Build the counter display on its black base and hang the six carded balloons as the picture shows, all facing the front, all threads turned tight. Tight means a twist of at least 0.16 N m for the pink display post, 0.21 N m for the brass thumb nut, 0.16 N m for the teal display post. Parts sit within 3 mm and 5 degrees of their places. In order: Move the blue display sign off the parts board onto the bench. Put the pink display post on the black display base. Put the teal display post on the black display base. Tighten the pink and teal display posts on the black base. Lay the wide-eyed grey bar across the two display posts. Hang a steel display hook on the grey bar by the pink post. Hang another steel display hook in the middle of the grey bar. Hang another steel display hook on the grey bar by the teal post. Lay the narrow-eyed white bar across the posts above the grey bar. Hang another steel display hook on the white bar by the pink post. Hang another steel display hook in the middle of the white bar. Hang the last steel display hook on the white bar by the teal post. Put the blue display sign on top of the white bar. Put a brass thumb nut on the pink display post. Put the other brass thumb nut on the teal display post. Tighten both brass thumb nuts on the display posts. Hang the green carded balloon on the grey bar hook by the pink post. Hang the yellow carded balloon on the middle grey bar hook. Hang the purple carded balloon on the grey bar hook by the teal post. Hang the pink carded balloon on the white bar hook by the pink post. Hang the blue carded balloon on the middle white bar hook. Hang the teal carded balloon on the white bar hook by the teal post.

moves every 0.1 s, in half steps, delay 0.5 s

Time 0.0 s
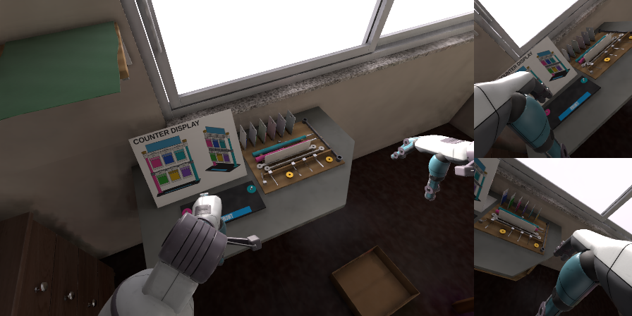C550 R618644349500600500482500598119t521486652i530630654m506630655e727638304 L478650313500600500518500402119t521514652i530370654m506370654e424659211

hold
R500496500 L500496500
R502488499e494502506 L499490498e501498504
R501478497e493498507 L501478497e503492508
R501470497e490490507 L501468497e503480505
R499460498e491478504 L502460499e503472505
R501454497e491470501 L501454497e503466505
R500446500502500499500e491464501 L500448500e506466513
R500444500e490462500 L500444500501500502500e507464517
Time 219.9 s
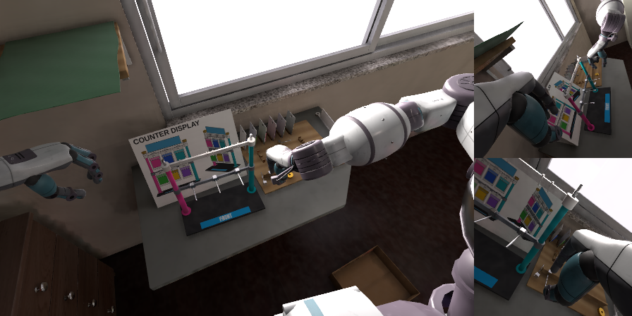C550 R525676374499600505464495593014t521533653i523581654m508554593e648608378 L405613326510598517447520418025t521465653i530420655m506420655e409597194

R491538552t499493502m500500502
R492520532
R496510515
hold
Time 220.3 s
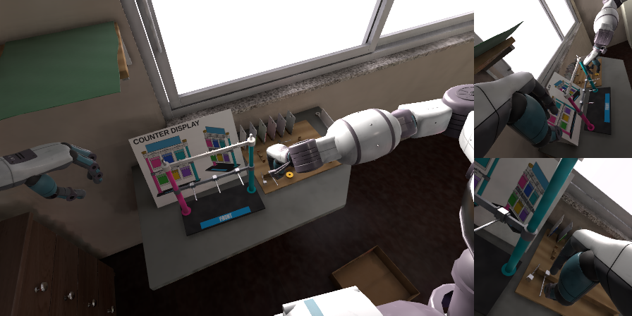C550 R526691391499600504466496594002t522542651i524572653m509554591e650615377 L405613326510598517447520418025t521465653i530420655m506420655e409597194

hold
hold
R500512500
R499526498
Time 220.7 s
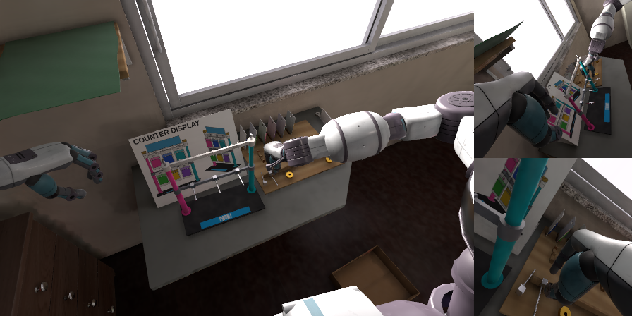C550 R524698400499600504466496594011t521536653i524580655m509554593e648618377 L405613326510598517447520418025t521465653i530420655m506420655e409598194

R499530498502500499500e490512500
R500524500
R500520500
R502520499
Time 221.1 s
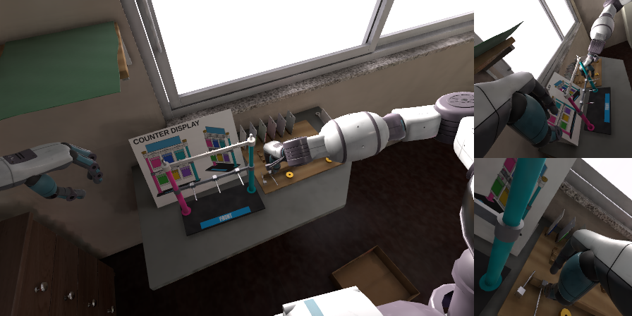C550 R524698401498600504466496594011t521535653i524580655m509554593e648618377 L405613326510598517447520418025t521465653i530420655m506420655e409598194

R500512500
hold
Rt500504500i500496500
Rt500505500i500494500
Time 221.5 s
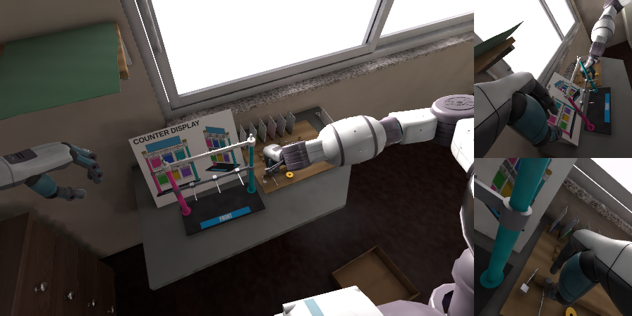C550 R524703401499600505466495594011t521535653i524580655m509554593e647621376 L405613326510598517447520418025t521465653i530420655m506420655e409597194

hold
Rt500505500i501494500
Rt500504500i501494500
Rt500504500i501494500
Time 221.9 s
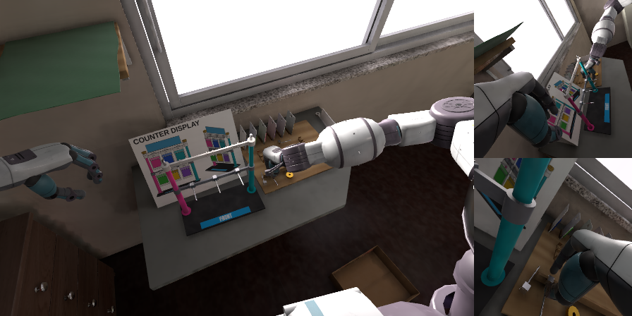C550 R524704400499600504466495594011t521536653i524580655m509554593e647622376 L405613326510598517447520418025t521465653i530420655m506420655e409597194

R501506502t500501500i500497499
Rt500504499i501494498m500500498
Rt500506498i501493497m500499496
hold
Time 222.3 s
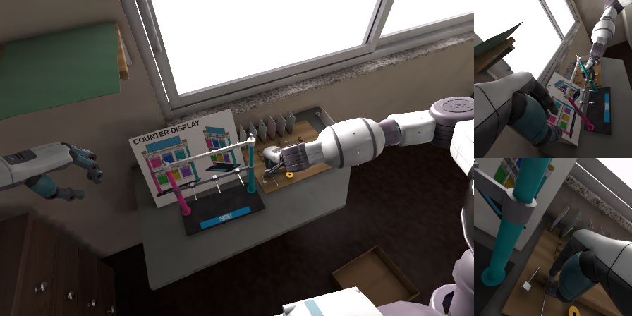C550 R524704400499600504466496594002t522541653i524573655m509554593e647622376 L405613326510598517447520418025t521465653i530420655m506420655e409597194

R501500502t500507498i501492497m500500496
R501488502i501492498m500500496
R501476502
R500466500m500500496e501476504
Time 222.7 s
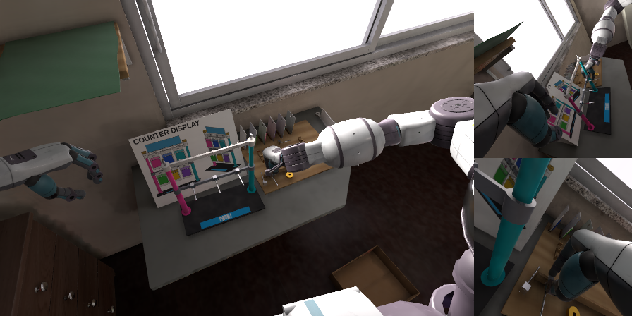C550 R524704400499600505466495594000t522542653i524571655m509554592e647622376 L405613326510598517447520418025t521465653i530420655m506420655e409597194

R500474500
Rt501506499i501493498m500500496
R500496500t501504499i501495498m500501498
R500500500t501504499i501495499m500501500
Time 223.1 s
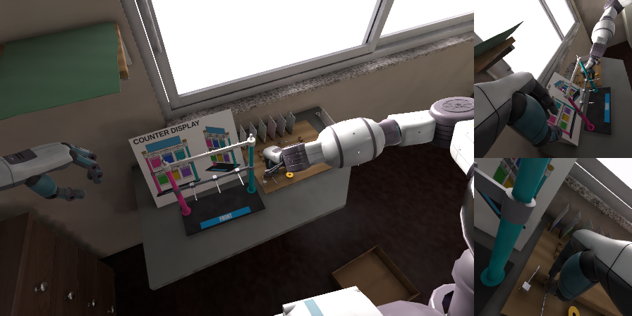C550 R524703400499600505466495594000t521543653i524571655m509554587e648621376 L405613326510598517447520418025t521465653i530420655m506420655e409597194

Ri501496499m500501502
R499496488m500500502
R499486467
R497472442499502498500e492490503
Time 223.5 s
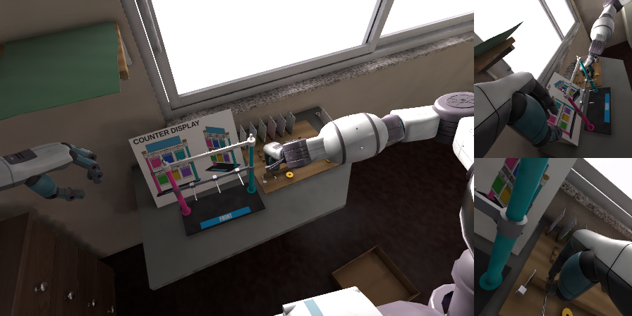C550 R524699400499600505466495594000t521542653i524571655m509554583e648618377 L405613326510598517447520418025t521465653i530420655m506420655e409598194

R494458420e486484505
R486444408e478478507
R481436407497500499500e470478508
R473428414497502499500t501506498i500494498e455470511
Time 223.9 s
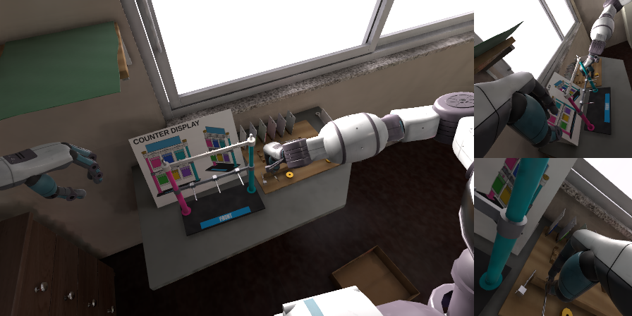C550 R524698399499600505466495594000t521542653i525571656m509555584e648618377 L405613326510598517447520418025t521465653i530420655m506420655e409598194

R466422421t502507498m500500499e444462514
R459418429i501493498m500500498
R454414435m500501497
R446412442498502497500t501507498m500501497e421458508
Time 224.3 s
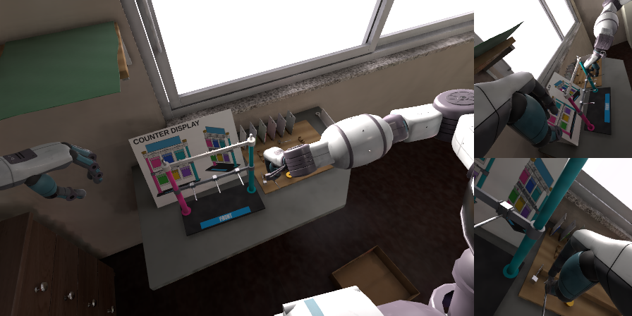C550 R523689383499600505467495594000t521542653i525571656m509555584e644615378 L405613326510598517447520418025t521465653i530420655m506420655e409597194

R442412450e417450505
R435414457e413450500
R429416463497500499500t501505499i501495498e416454497
R422416473t501504500m500499502e412452492
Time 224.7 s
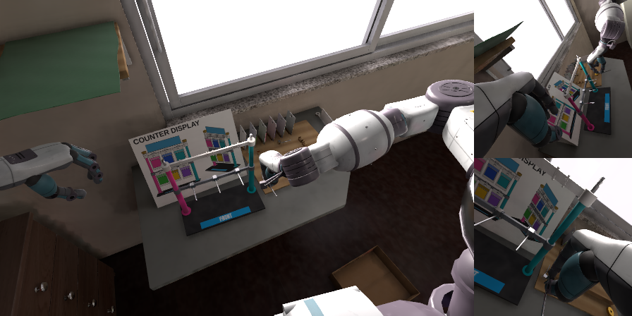C550 R516673367499600504468496595000t522542653i524571655m509555583e633608380 L405613326510598517447520418025t521465653i530420655m506420655e409598194

R417422481497502499500m500499503e413450489
R411428490t501505499i500496499m500499503e412420480
R405434499m500500503e419420477
R399442508e417446474
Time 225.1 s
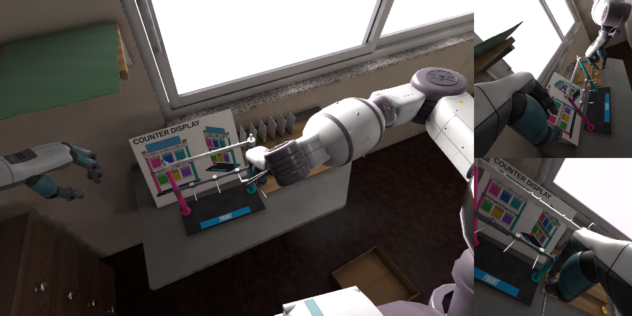C550 R504656357500600503469497595000t522542653i524571655m509556580e615598381 L405613326510598517447520418025t521465653i530420655m506420655e409597194

R397456516498502501500e419466473
R395468527t501505498i501494498e423450468
R394480536t501506498i501493498m500500499e425454464
R406490537501500502500t501507498m500500498e434482470
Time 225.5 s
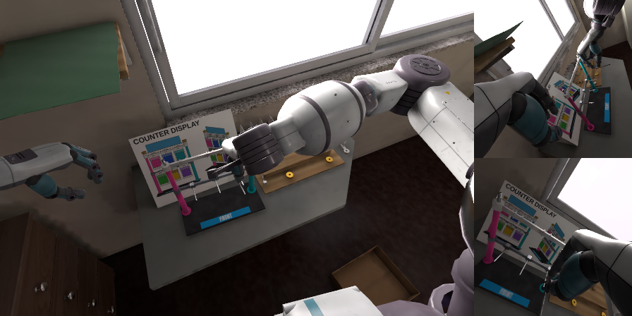C550 R487640354501600502470499595001t522542654i524571655m509554583e598584377 L405613326510598517447520418025t521465653i530420655m506420655e409598194

R428500532t501508498i501493498m500500497e447504478
R452504525m500500497
R474502515m500501497
R490502507t501507498
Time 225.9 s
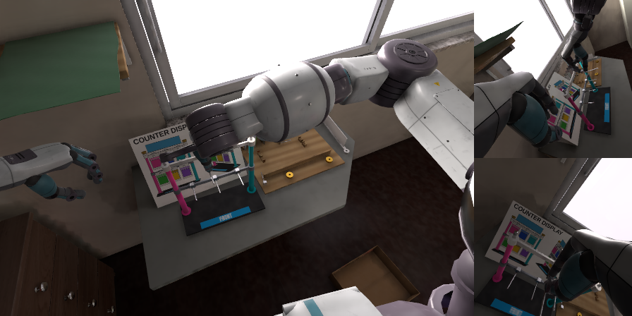C550 R465632357501600500471500596000t522542653i524571655m509555585e581575370 L405613326510598517447520418025t521465653i530420655m506420655e409597194

Rt501505499i501495499
Rt500504499m500499502
Rm500499503
Rm500499504
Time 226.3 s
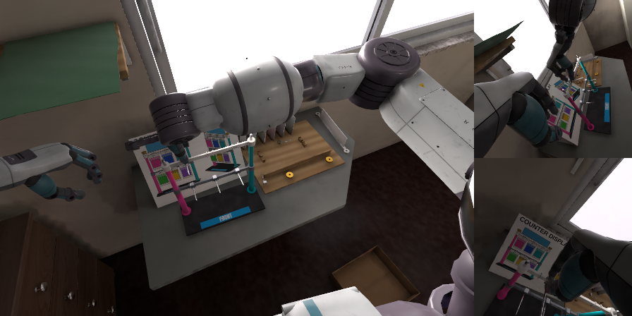C550 R451631363502600500471500596000t522542653i524571655m509555582e572575367 L405613326510598517447520418025t521465653i530420655m506420655e409598194

Ri500495499
hold
R501504502501504502500
R501506502501506502500
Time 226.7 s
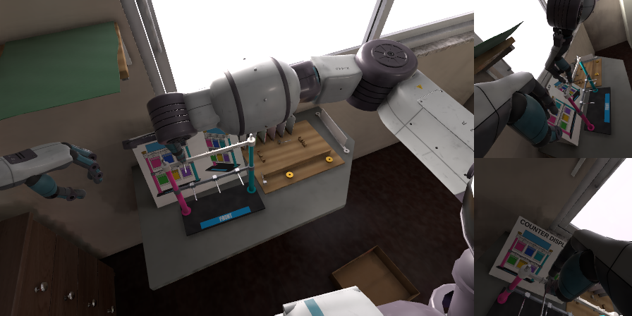C550 R451631363501600501471499596001t522542653i524571656m509555581e572576367 L405613326510598517447520418025t521465653i530420655m506420655e409598194

R501506502501504502500
R501504502
R501504502
R500506500
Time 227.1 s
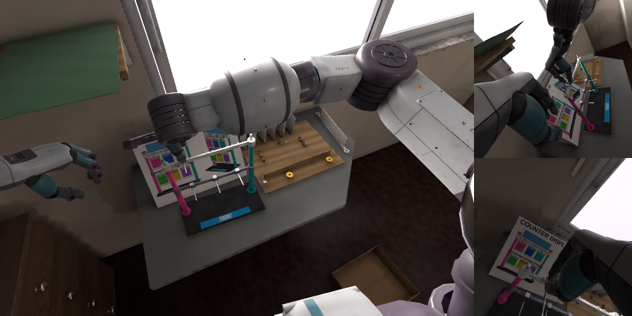C550 R451631363500600501471499596000t522542653i524571656m509555585e572576367 L405613326510598517447520418025t521465653i530420655m506420655e409598194

R499504503
R498502504
R497500507
R498502504
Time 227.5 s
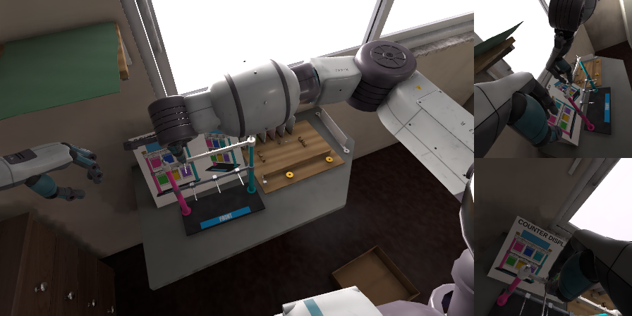C550 R451632363499600502473498596000t522542653i524571656m509555585e572576367 L405613326510598517447520418025t521465653i530420655m506420655e409598194

R499504503
R501504502
R501506502
R500508500
